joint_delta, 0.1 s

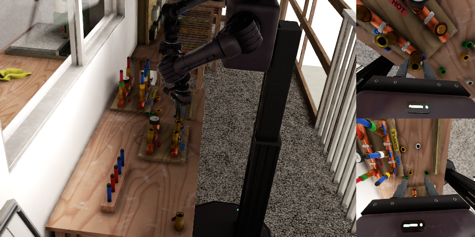R joints 78 73 -96 115 -76 -11 41, 380 -319 256, 0 0 -100, -100 -1 0, 46. L joints 57 -3 -102 80 -74 -31 28, 296 -92 117, 0 0 -100, 59 -81 0, 37. Torso joints 934. Base. Camera 188 1592 1097, 6 -86 -51, -99 -10 6

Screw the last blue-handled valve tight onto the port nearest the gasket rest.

L495501507499495495790500 B500500500
